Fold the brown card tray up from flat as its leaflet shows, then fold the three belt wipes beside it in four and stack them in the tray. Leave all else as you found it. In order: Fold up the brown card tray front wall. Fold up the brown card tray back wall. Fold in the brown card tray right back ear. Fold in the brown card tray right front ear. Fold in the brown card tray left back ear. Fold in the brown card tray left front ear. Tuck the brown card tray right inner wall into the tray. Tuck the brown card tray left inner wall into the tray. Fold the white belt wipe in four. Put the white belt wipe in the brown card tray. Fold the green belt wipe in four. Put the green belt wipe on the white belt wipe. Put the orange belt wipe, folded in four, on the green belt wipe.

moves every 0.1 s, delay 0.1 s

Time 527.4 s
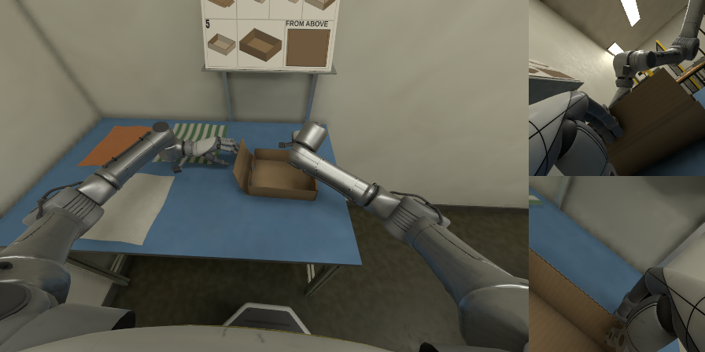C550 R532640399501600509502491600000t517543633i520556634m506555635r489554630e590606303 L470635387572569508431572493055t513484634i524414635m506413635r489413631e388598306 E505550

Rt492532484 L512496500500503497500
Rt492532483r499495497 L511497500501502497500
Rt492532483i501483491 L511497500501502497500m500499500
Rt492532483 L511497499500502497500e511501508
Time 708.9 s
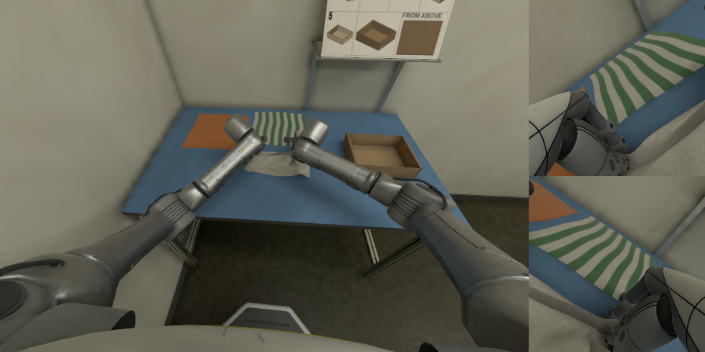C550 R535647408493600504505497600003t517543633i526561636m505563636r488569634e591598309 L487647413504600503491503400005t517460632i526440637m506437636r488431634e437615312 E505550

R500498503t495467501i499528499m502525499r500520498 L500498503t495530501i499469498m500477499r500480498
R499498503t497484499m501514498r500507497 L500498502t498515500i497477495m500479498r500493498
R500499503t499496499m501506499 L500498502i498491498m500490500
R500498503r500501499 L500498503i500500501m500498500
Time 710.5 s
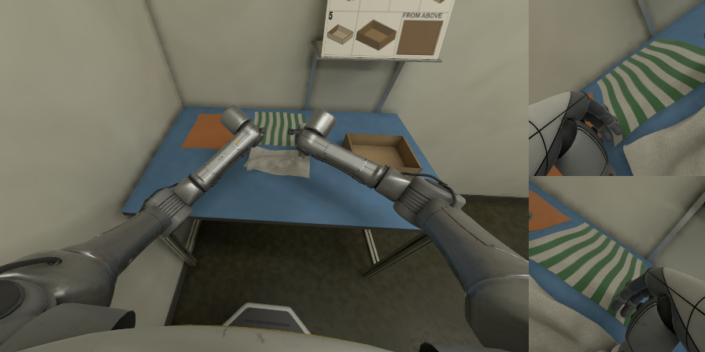C550 R538637408493600504505496600060t512513634i525589635m507589635r488589631e596594309 L484638412504600504491504400059t512487634i525411636m506411635r488411631e433613314 E505550

R504493486 L496493487
R502495488 L497495488
R501498491 L498497492
L499498496
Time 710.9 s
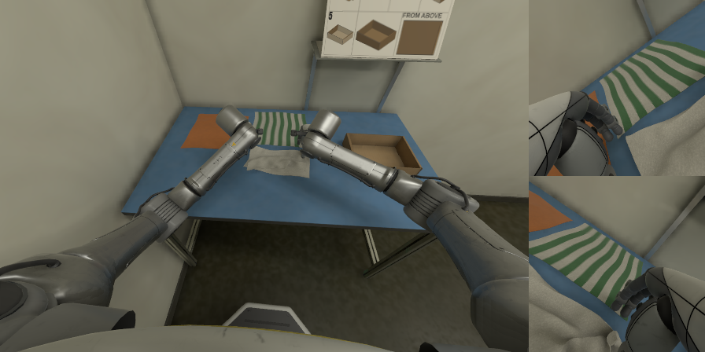C550 R539636403493600504505496600060t512513634i525589635m507589635r488589631e599595307 L483636408504600504491504400059t512487634i525411636m506411635r488411631e431615312 E505550

hold
hold
R499498499
R499499498501500499500 L501500498
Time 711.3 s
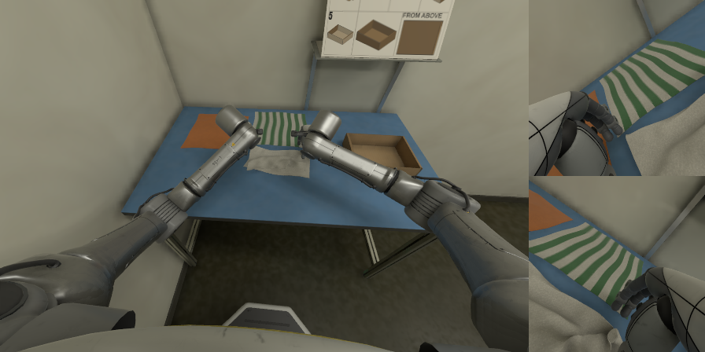C550 R539636403493600504505496600060t512513634i525589635m507589635r488589631e599595307 L483636408504600503491504400059t512487634i525411636m506411635r488411631e431615312 E505550

R500500497504501499500 L504501496500500501500
R501502495506501498500 L507503493
R501503494508502497500 L510504490499500502500
R500504493510502496500 L511506490499500502500
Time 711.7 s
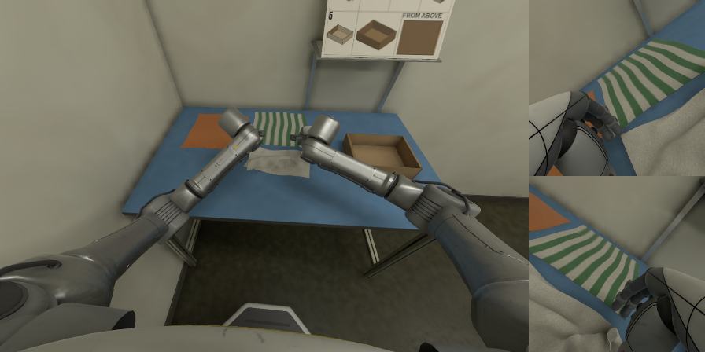C550 R540637402496599512507488599060t512513634i525589635m507589635r488589631e600598304 L486637405502600503491503400059t512487634i525411636m506411635r488411631e433616311 E505550

R500504493511502496500 L510507491499500502500
R500506494509502497500 L507510493
R500511495506501498500 L504513496
R499512497 L501513498
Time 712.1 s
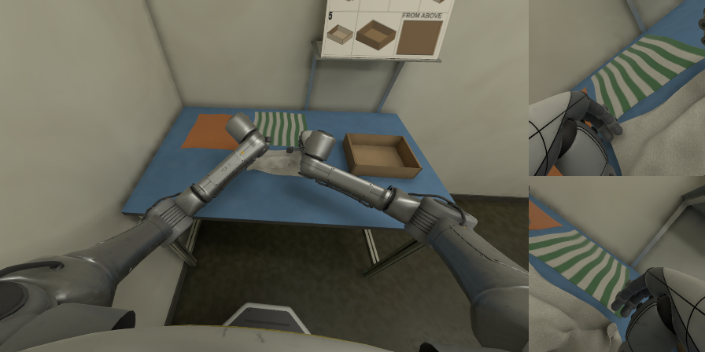C550 R540639400501597525508475596060t512513634i525589635m507589635r488589631e600604300 L489642403500600502491502400059t512487634i525411636m506411635r488411631e435618309 E505550

R500510499501500499500 L500509499
R500507499 L500507499
R499506499 L499507499
R499506499e498501501 L499506499
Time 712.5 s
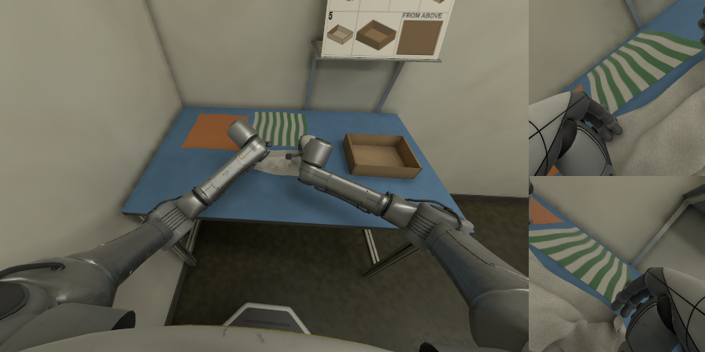C550 R540644400502597526508474596060t512513634i525589635m507589635r488589631e599606298 L489646403500600502491502400059t512487634i525411636m506411635r488411631e435619308 E505550

R500505499e499500501 L499504499
R500503499e499500501 L500503499
R500502499
L500501499
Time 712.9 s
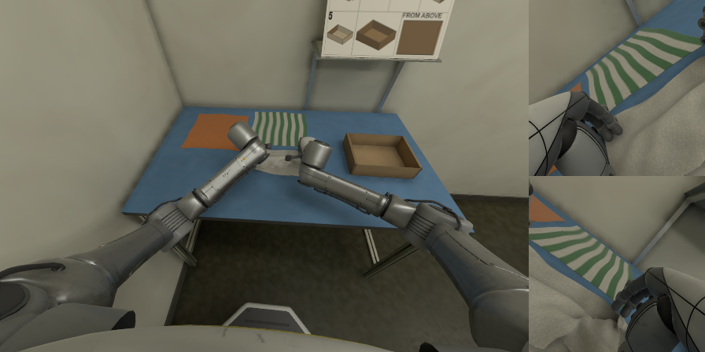C550 R540645400502597526508474596059t513514634i525589635m507589635r488589631e600605299 L489647403500600502491502400059t512487634i525411636m506411635r488411631e435619308 E505550

hold
Rt500499501
Lt500501500
hold
R500502499 L500501500
R501502497 L500501501501501500500
R502502496 L499501502501502500500m500500501
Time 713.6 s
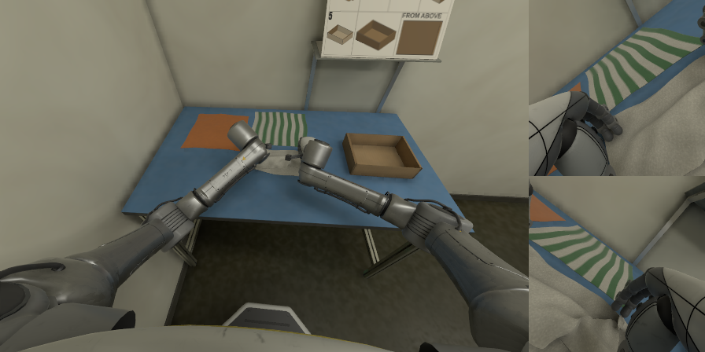C550 R540645400502597525508475596058t513514634i525589635m507589635r488589631e600605299 L489647403500600502491502400060t512487634i525411636m506412635r488411631e435619308 E505550

R502502494 L499501503500503500500
R502502493t499496500 L498501504500503500500
R503502493t499494500 L498501505500503500500t500498500
R503502493t499493500 L498501505500503500500t500497500m500498500
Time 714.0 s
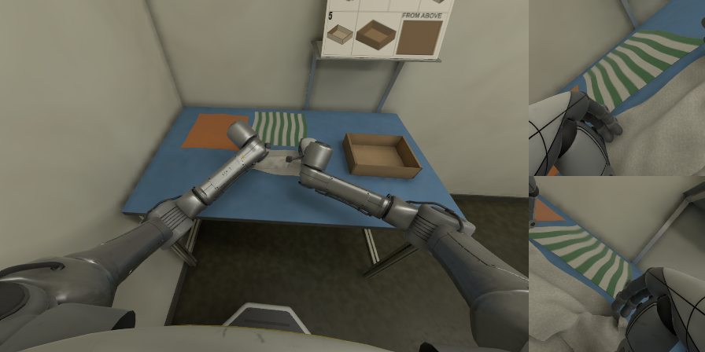C550 R541645398502597526508474596055t513517634i525589635m507589635r488589631e601606297 L489647405500600501487501401061t512489634i525412636m506413635r488411631e435618310 E505550

R503502492t499492500 L498501505501503500500m500497500
R503502492t499491500 L498501505501503500500
R502502493 L499501504500503500500t501496500m500497500
R502502493t499491500 L499501504500504500500
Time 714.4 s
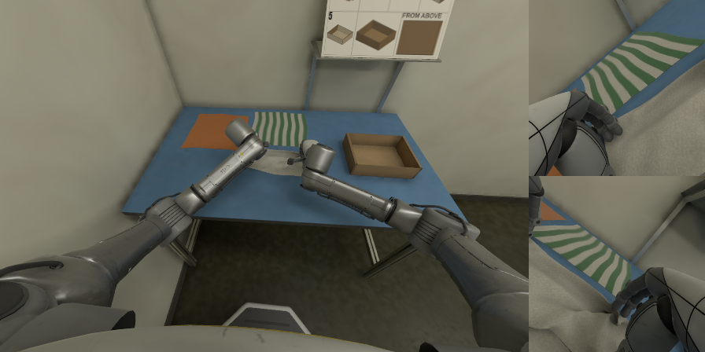C550 R542645395502597526508474596057t513516634i525589635m507589635r488589631e603607296 L488647407500600501483501402061t512489634i525412636m506411635r488411631e434616311 E505550

R502502492t499491500 L498501505501504500500
R502502493t498490499 L498501504t501496501
R502502495 L498501503500502499500
R502502496 Lm500499501
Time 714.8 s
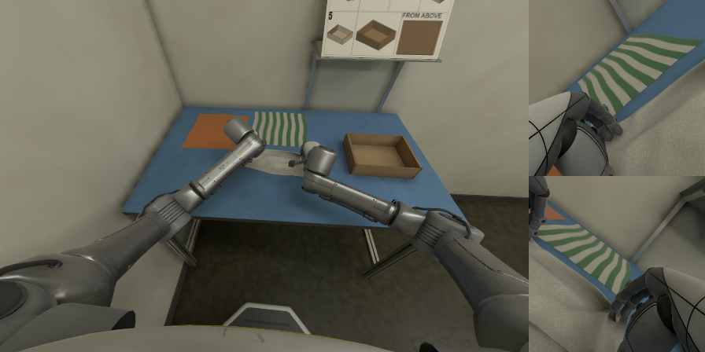C550 R542645393502597526508474596059t513514634i525589635m507589635r488589631e604607294 L488647409500600502478501402061t512488634i525412636m506410635r488411631e433615312 E505550

Rt499492500 L499501501t501495500
Rt499499501i500498500m500499500r500497500 L499501500501500500500t500496499i500502500m500501500r500503500
Rt500506501i499496500m500498500r500494500 Lt500491499i499506500m500503500r500506500
Rt500510500i499494500m500497500 Lt501489498i499508499m500504499r500506500
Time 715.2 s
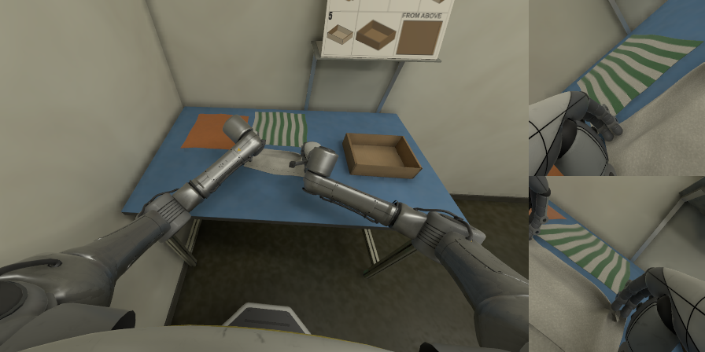C550 R543645393502597525508474596058t513513634i525588635m507588635r488588631e604607294 L488647409500600501478501403058t512487634i525413636m507411635r488412631e433615312 E505550

Rt500507500m500497500r500495500 Lt500492499r500505500
R500502500t500505500i500497500m500497500r500496500 Lt500496500i500503500m500504500r500505500
Rt500503500i500497500m500496500r500495500 Lr500505500
Rt500502500r500496500 Lt500499500m500503500r500504500
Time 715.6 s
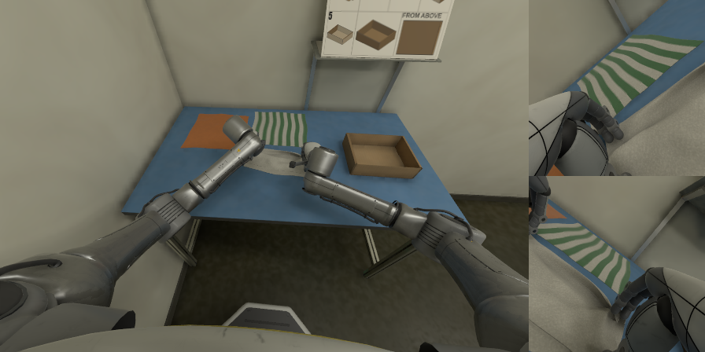C550 R543645392502597525508475596048t513519634i524583635m507584635r488581631e604607294 L488647409500600502478502403046t514479633i524420635m507415635r488420631e433615312 E505550

Rm500497500r500496500 Li501501500m500503500r500503500
Ri500499500 Lr500502500
Rr500498500
Rm500499500 Lr500501500
Rr500499500 Lt500500501
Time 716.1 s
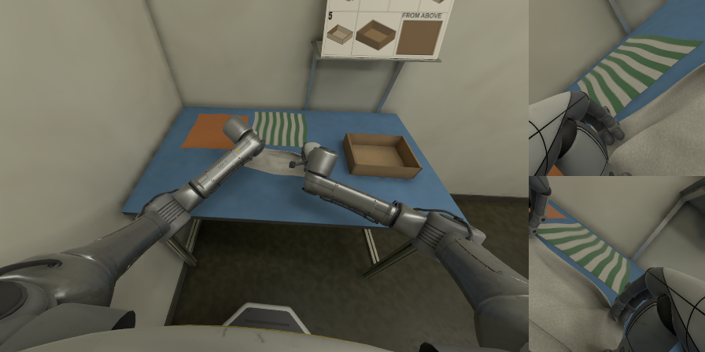C550 R543645392502597525508475596044t514520634i524580635m506580635r488576631e604607294 L488647409500600502478502403044t514479634i525421635m506418635r489424631e433615312 E505550

R500501499r500499500
R500501498 L499501497r500501500
R500501497i501499500 L499501496i500501500m500501500
R500501496m500499500r500499500 L499501495m500502500r500502500
R500501495 L499501495t500501500i500502500
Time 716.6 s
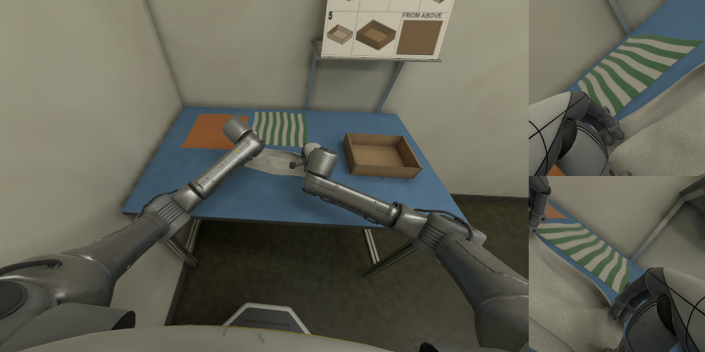C550 R543645391502597525508474596041t514522634i525580635m506580635r489575631e605608293 L488647408500600502478502403040t514477634i525422635m506419635r489425631e433616312 E505550

Rt499496500i500503500m500503500r500509500
R500500497t498490500i500507500m500507500r500513500 L500501496t500501500m500501500r500501500
R500499497t498486500i500509500m500509500r500513500 L500500497m500501500
R500496498t498486500 L500497498i500501500r500501500
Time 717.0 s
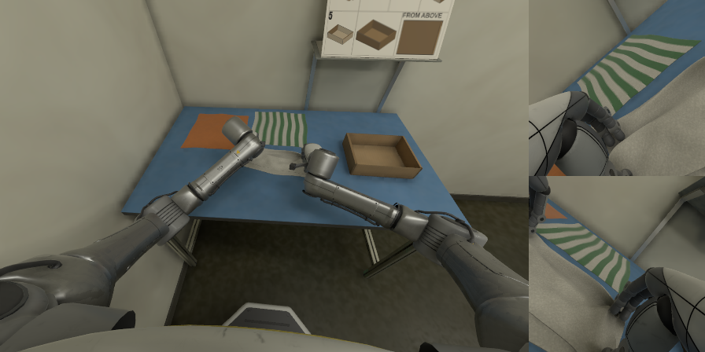C550 R543645390502597526508474596051t513518634i525586636m507586635r488587631e605608292 L488647407500600502478502403037t514475634i525423635m506421635r489427631e432616311 E505550

R500493499t498488500 L500492499m500501500
R500488501t499492500e502493505 L499487499
R501483503t500500501e502490507 L497483499t499503500i500495500m500497500r500491500
R503480505t501505500e502490508 L495481499t499506500i500492500m500494500r500487500
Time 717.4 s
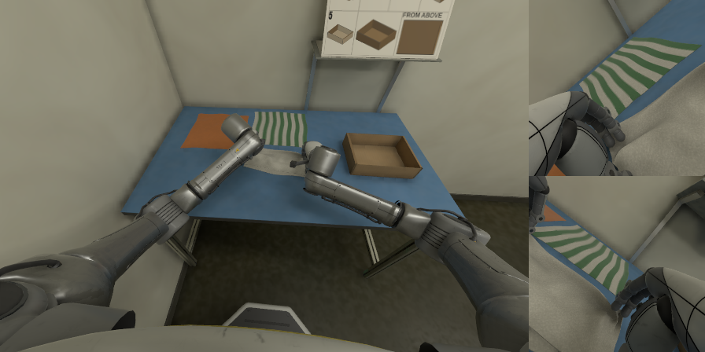C550 R543641391502597526508474596066t511507634i525589635m507589635r488589631e606606294 L487643407500600502478502403040t514478634i525423635m506421635r489425631e432615312 E505550

R503480506t501506500e501490509 L493481499t499509500i500489500m500491500r500487500
R503484506e501491508 L494484500m500493500r500491500
R502491503 L497491500
Lt500502500
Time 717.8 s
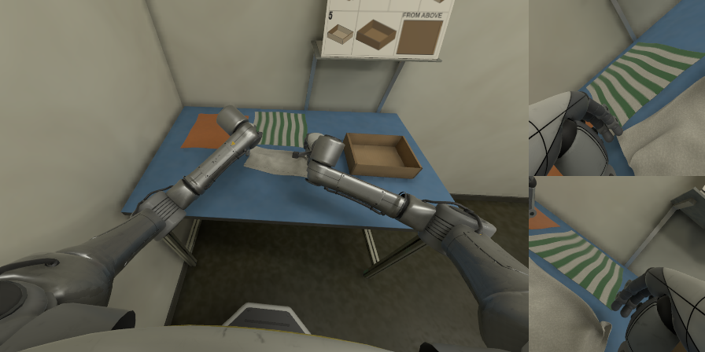C550 R545634394502597526508474596060t512512634i525589635m507589635r488589631e607602296 L485637407500600502478502403058t513486634i525412635m506412635r489411631e430613313 E505550

hold
R499499499
R499499499
hold
hold
R499499499
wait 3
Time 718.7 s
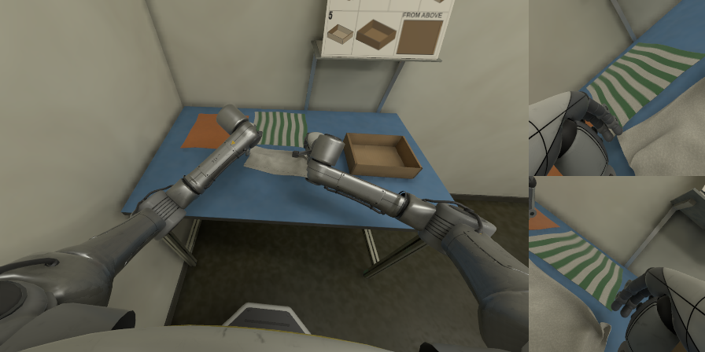C550 R544634394502597526508474596060t512513634i525589635m507589635r488589631e607602296 L485637407500600502478502403059t512487634i525412635m506411635r489411631e430613313 E505550

L499499499
R499499498 L499499498
R498499497 L498499497 B501499500
R497499497 L497499497 B502498500
R497500497 L496499497 B503497500
R496500496 L496499496 B504496500
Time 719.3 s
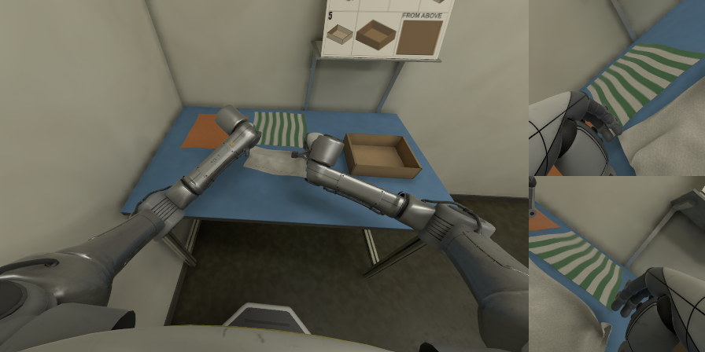C550 R543634393502597526508474596060t512513634i525589635m507589635r488589631e606603296 L484636406500600502478502403059t512487634i525412635m506411635r489411631e429614313 E505550

R495499495 L496499495 B505495500
R495499495 L495499494 B505495500
R494499494 L493499494e492500498 B505495500
R493499493 L492499494 B506494500
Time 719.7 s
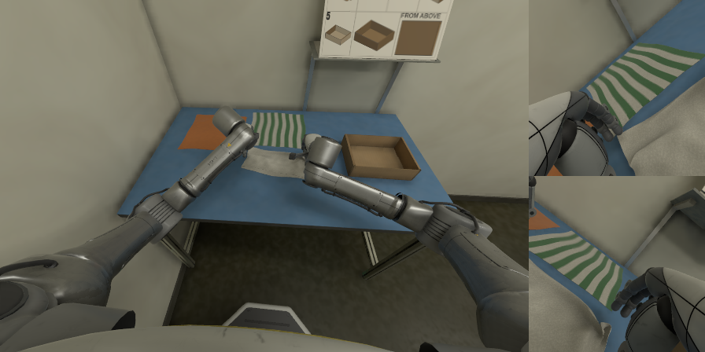C550 R541635391502597526508474596060t512513634i525589635m507589635r488589631e605604296 L482637404500600502478502403059t512487634i525412635m506411635r489411631e426615311 E505550

R491499492 L492499493 B507493500
R491499493 L492500492 B507492500
R492499492 L492500492 B508492500
R491499491 L490499491 B509491500
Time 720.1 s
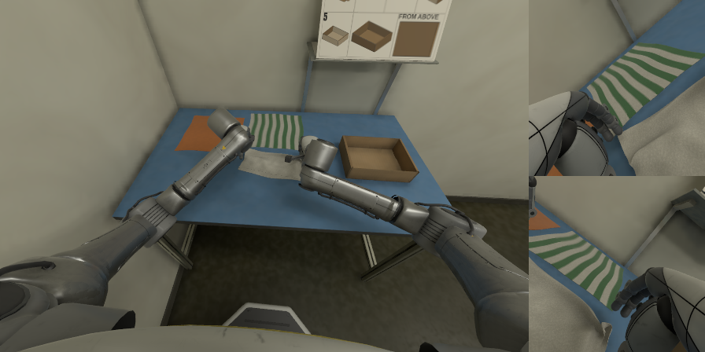C550 R537634388502597526508474596060t512513634i525589635m507589635r488589631e604605296 L479637402501600502478502403059t512487634i525412635m506411635r489411631e423616309 E505550

R490499491 L489498491 B509491500
R489499491 L489499491 B509490500
R488499490 L490499490 B510490500
R488499489 L489499489 B510489500
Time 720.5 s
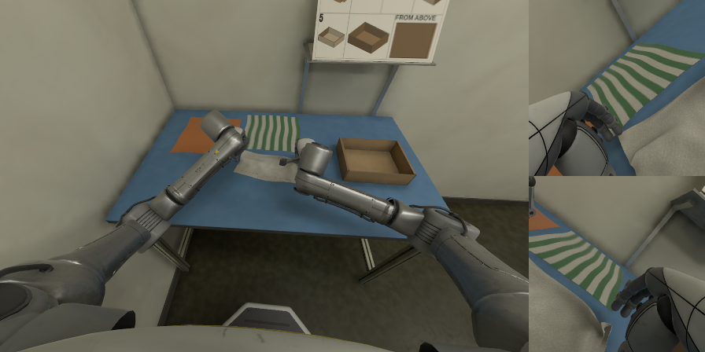C550 R533634384502597526508474596060t512513634i525589635m507589635r488589631e601607296 L474636398501600502478502403059t512487634i525412635m506411635r489411631e419618306 E505550

R489500489e494502502 L488500489 B511489500
R488500489e494502502 L488499489 B511489500
R488499489e492503502 L488499489 B511489499
R487499488e491504501 L487499489 B512488500
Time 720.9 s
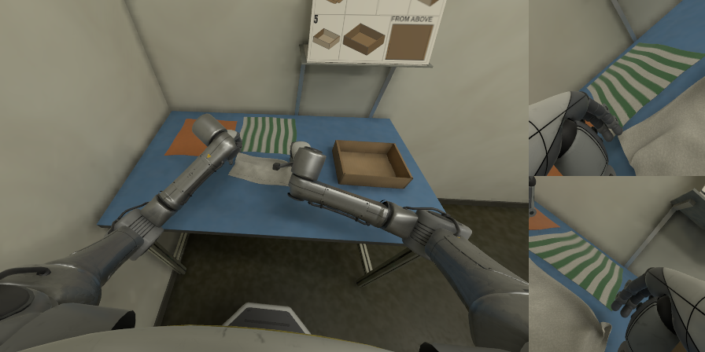C550 R528635380502597526508474596060t512513634i525589635m507589635r488589631e599609296 L469637393501600502478502403059t512487634i525412635m506411635r489411631e415620302 E505550

R487499488e491504501 L487499488 B512488500
R487500489e491504501 L487500488 B512488500
R487499488e491505501 L487499488 B512488500
R487499488e490504501 L486499488 B512487500
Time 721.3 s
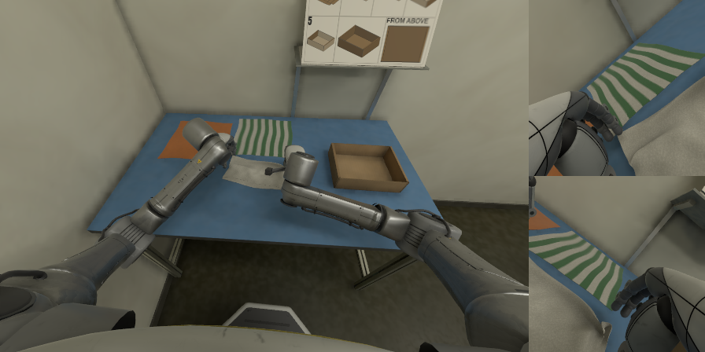C550 R522634375502597526508474596060t512513634i525589635m507589635r488589631e595611296 L463637389501600502478502403059t512487634i525412635m506411635r489411631e409621297 E505550

R487500488e490504501 L487499488 B512487500
R487499488e490504501 L487499488 B512487500
R487499488e490504501 L487499488 B512488500
R486499488e489504501 L487499488 B512488500
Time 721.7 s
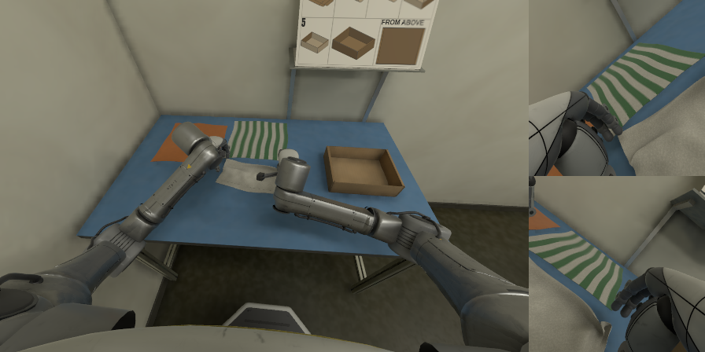C550 R516635371502597526508474596060t512513634i525589635m507589635r488589631e591613296 L457637384501600502478502403059t512487634i525412635m506411635r489411631e404622293 E505550

R487499488e489504501 L487499488 B512488500
R488499488e490504501 L487499489 B512488500
R488499488e490504501 L488499489 B512488500
R488499489e490503501 L489499489 B511489500
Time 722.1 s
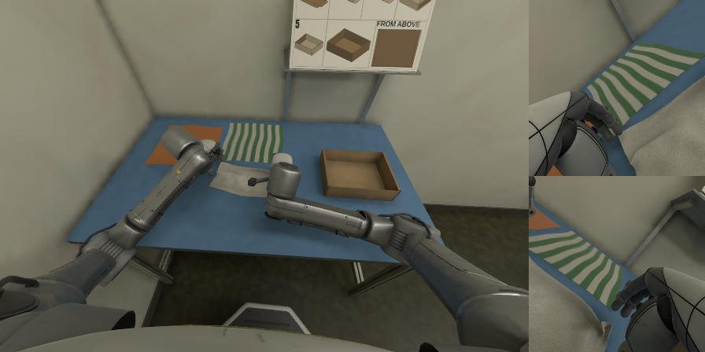C550 R510634366502597526508474596060t512513634i525589635m507589635r488589631e587615296 L452636380501600502478502403059t512487634i525412635m506411635r489411631e400623288 E505550

R489499490 L489499489 B510489500
R488499489 L489499489 B510489499
R489499490 L490500490 B510489500
R491499491 L490499491 B510490500
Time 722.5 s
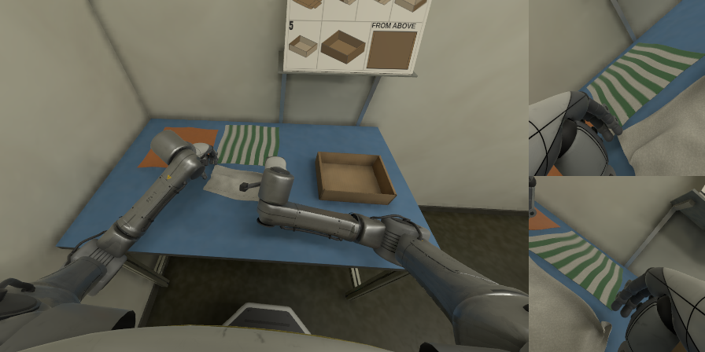C550 R505635362502597526508474596060t512513634i525589635m507589635r488589631e583616296 L447637375501600502477502403059t512487634i525412635m506411635r489411631e396623283 E505550

R491500491 L490499491 B510491500
R491500491 L491499491 B509491500
R491499491 L491499491 B508492500
R492499492 L492499491 B507492500
